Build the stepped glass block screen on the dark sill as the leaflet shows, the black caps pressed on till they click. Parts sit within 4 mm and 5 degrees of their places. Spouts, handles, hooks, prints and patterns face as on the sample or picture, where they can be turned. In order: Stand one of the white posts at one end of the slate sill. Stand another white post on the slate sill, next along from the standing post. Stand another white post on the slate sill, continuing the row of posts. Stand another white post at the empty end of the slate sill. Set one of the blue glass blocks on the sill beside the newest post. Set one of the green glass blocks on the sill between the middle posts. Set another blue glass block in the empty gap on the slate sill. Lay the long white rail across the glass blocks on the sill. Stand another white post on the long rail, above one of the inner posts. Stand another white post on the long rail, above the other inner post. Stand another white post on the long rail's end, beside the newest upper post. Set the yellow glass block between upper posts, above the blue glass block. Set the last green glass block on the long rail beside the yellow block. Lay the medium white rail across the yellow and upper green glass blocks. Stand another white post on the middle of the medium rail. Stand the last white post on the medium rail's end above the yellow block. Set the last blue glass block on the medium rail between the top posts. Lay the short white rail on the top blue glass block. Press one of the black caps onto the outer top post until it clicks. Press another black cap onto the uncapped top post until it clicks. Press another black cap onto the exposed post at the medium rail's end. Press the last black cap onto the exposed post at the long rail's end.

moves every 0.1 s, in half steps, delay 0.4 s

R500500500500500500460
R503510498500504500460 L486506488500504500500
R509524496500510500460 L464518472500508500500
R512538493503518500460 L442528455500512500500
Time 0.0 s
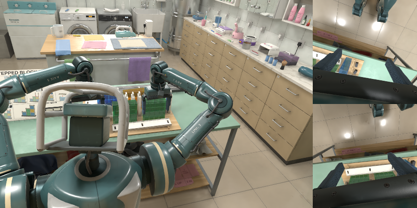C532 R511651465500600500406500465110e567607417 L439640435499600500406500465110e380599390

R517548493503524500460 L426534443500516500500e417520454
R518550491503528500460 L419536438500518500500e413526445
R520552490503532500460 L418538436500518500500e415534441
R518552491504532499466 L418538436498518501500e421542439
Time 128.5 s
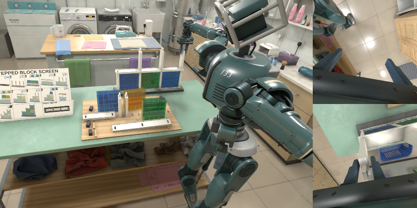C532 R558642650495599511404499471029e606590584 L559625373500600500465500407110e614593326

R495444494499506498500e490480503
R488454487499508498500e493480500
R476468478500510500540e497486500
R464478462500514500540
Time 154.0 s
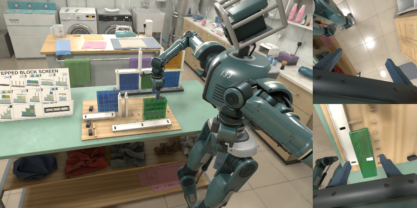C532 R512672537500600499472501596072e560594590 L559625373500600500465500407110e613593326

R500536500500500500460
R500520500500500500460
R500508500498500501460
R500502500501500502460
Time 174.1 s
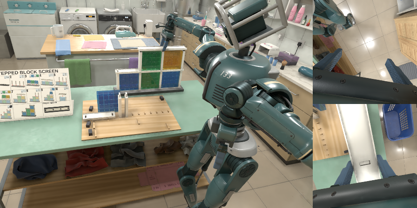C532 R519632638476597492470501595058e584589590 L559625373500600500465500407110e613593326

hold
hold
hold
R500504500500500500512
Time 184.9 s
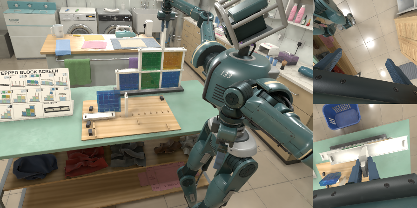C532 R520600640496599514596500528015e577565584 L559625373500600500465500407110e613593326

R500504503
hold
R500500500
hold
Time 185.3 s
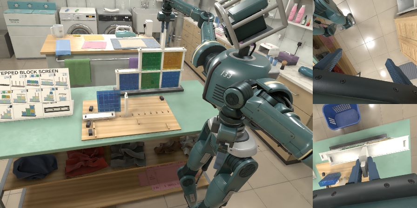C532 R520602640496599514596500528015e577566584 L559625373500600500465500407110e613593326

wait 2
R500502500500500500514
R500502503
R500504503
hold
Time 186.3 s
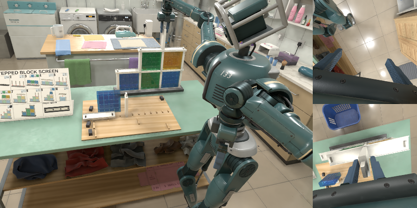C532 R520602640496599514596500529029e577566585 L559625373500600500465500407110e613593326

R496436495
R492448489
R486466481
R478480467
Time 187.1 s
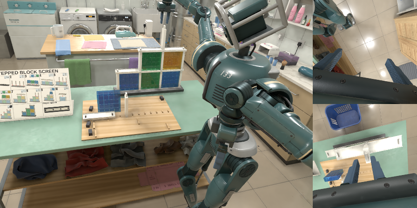C532 R519586638496599514596500528029e570558581 L559625373500600500465500407110e613593326

R442538414e496508505
R444544417
R445552419498502501500
R448558419
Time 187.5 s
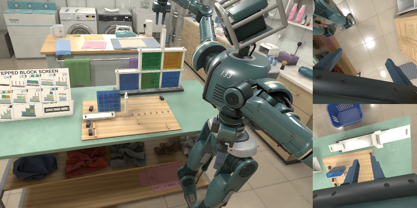C532 R510586624496599514596500528029e573557580 L559625373500600500465500407110e613593326

R452562421
R456566426
R458570426497500500500
R459574428
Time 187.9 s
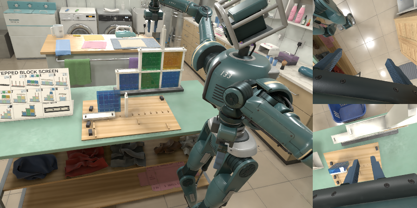C532 R498596606496599515596500527029e571558580 L559625373500600500465500407110e613593326

R461576430
R463578430
R466580433498502501500e454530504
R468582436e451534504
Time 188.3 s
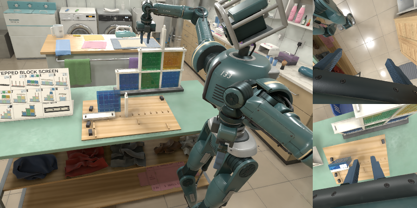C532 R490608590496599514596500527029e565560581 L559625373500600500465500407110e613593326

R469584438
R471584437
R471584437
R469584438
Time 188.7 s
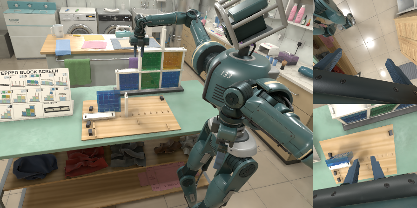C532 R481627573497599514596499526029e555565582 L559625373500600500465500407110e613593326

R468586436
R469582438
R471574444498500501500
R478558457
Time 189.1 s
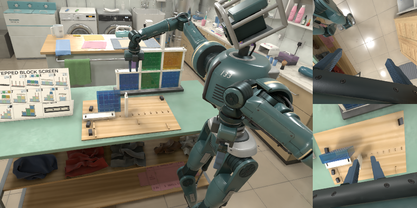C532 R475645559497599514597499526029e543568579 L559625373500600500465500407110e613593326

R485540469
R491518484
hold
R498500501
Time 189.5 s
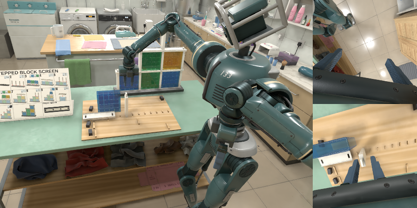C532 R470661548497599514597499525029e526569569 L559625373500600500465500407110e613593326

hold
R501504502
R500518503
R501536504500502500500
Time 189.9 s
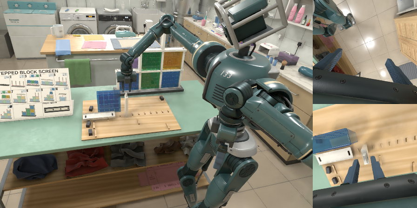C532 R467668542497599514597500525029e521570565 L559625373500600500465500407110e613593326

R500550503
R500554500e480530493
R500546500e484526495
R500532500500500500471
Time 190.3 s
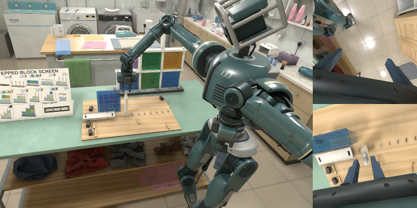C532 R467670543497599513597500525029e521571565 L559625373500600500465500407110e613593326

R500516500
R500508500
hold
hold
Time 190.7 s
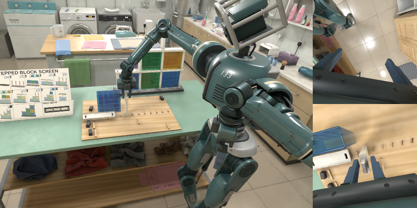C532 R467680543497599514597500524029e517576563 L559625373500600500465500406110e614593326

hold
hold
R500482500
R501460502
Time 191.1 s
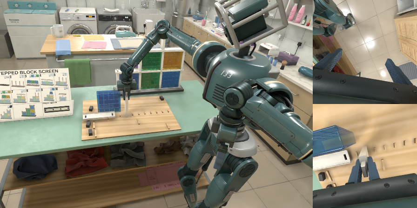C532 R467682543497599514597500524015e516577562 L559625373500600500465500407110e614593326

R506448505
R512444513
R523436528
R534426540
R543422548500500500500
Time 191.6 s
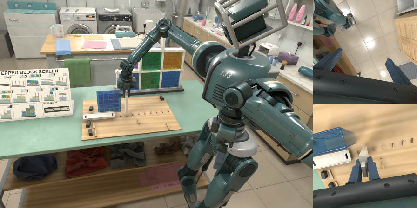C532 R467677543497599514597500524015e517575563 L559625373500600500465500407110e614593326

R548422552e595512562
R546428548e587516550
R542434544502498499500e569484523
R543434548e566456506
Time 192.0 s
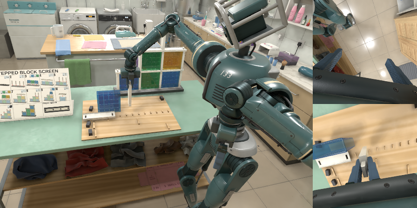C532 R472665548497599513597500525015e529570571 L559625373500600500465500407110e614593326

R547426554e573446498
R553422558e578446492
R555422561e581450488
R555424561e578458485
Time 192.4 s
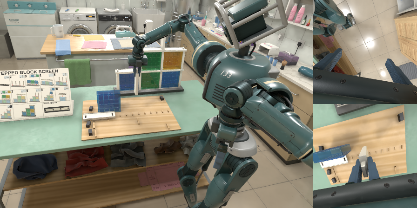C532 R482648559496599512596501526015e547570582 L559625373500600500465500407110e614593326

R556424563e574464483
R556428563
R557430567
R559436566
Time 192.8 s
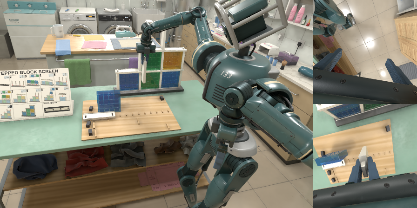C532 R493632572496599512597501526015e564559581 L559625373500600500465500407110e613593326

R561438569
R562440571e552510494
R563446573500498500500e548532507
R564454574e540530508
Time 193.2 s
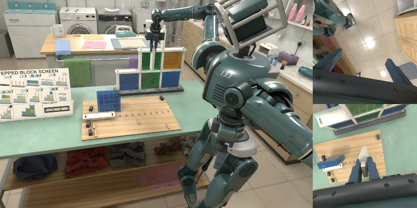C532 R505617586496599512597501526015e580554578 L559625373500600500465500407110e613593326

R567458577e533514498
R568464576e525504494
R570472578e521506495
R569478581502500499500e514508499
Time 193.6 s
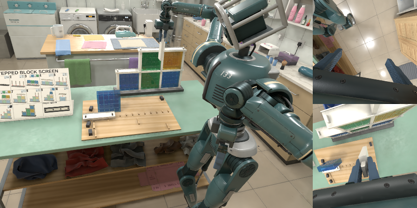C532 R519605602496599512596501527015e592556577 L559625373500600500465500407110e613593326

R570484582
R570488582
R569488581
R568488582
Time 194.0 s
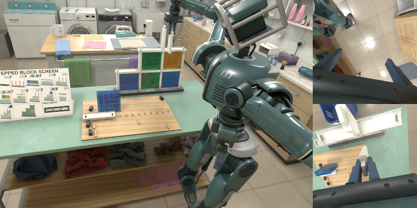C532 R533598619496599511596501527015e598559576 L559625373500600500465500407110e613593326

R566490580
R557496567
R541502549
R523504528502498499500
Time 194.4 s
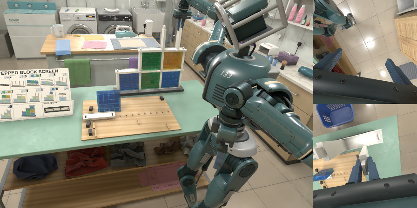C532 R546596635496599511596501527015e599561577 L559625373500600500465500407110e613593326

R507502512
hold
hold
hold
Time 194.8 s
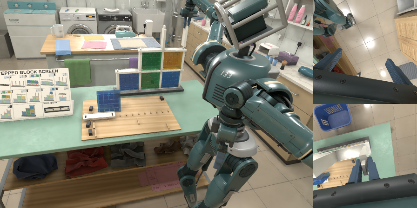C532 R559595651496599512596501527015e594563580 L559625373500600500465500407110e614593326

R500492500
R500488500
R500492500498500501500
hold
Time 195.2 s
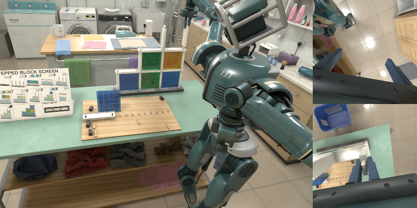C532 R559595651496599512596500528015e593563580 L559625373500600500465500407110e613593326

R500500500
hold
hold
hold
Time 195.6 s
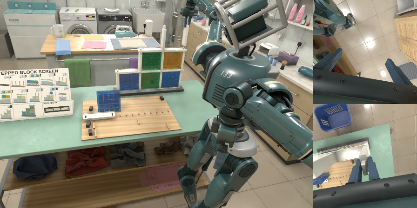C532 R559593652496599511596501528015e592562580 L559625373500600500465500407110e613593326

R500502500
R500506500
R502510499
R502510499502500499500
R500510500
R499510498
R500512500
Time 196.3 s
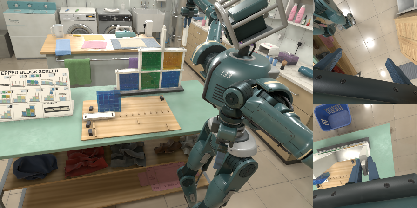C532 R559594652496599511596501528015e592563581 L559625373500600500465500407110e613593326

R500510500500498500500
R500510500
R500512500
R500512500
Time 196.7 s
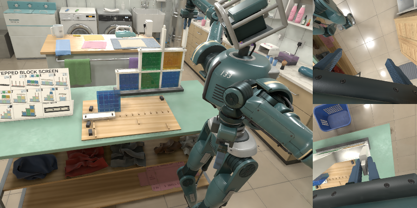C532 R559597651496599512596500528015e594563580 L559625373500600500465500407110e613593326

R500510500
R500508500
R500506500
hold
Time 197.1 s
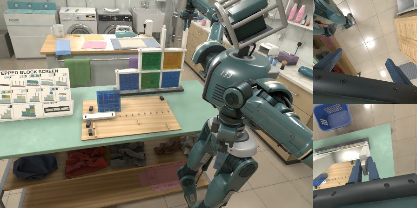C532 R559599651496599512596500529015e595565581 L559625373500600500465500407110e613593326

hold
R500500500
hold
hold
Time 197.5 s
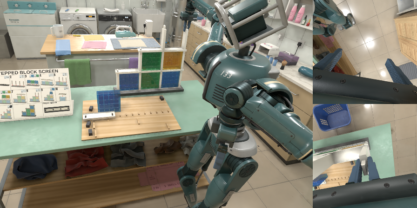C532 R559601651496599512596500529015e596565581 L559625373500600500465500407110e613593326

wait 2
R500502500500500500514
hold
R500504500
hold
R500490500
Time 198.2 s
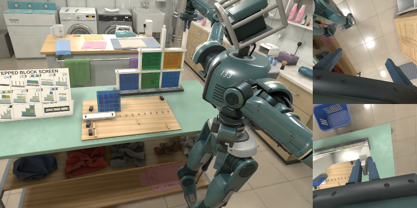C532 R559601651496599512596500529015e596565581 L559625373500600500465500407110e613593326

R500468500
R500450500
R500438500
R496438498
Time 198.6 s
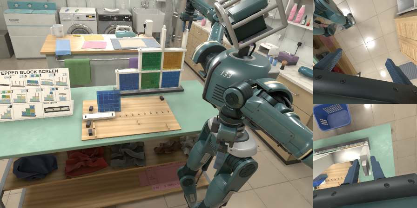C532 R559601651496599512596500529029e596565581 L559625373500600500465500407110e613593326

R491450492
R484470485500498500540
R475482473500494500540
R462496461500490500539
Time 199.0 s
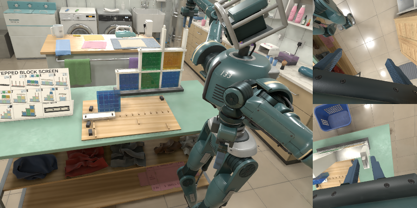C532 R560592651496599512596500529029e591561580 L559625373500600500465500407110e613593326

R448510446501486502500
R437524437501482502500
R432536431500480500500
R432542431500478500500
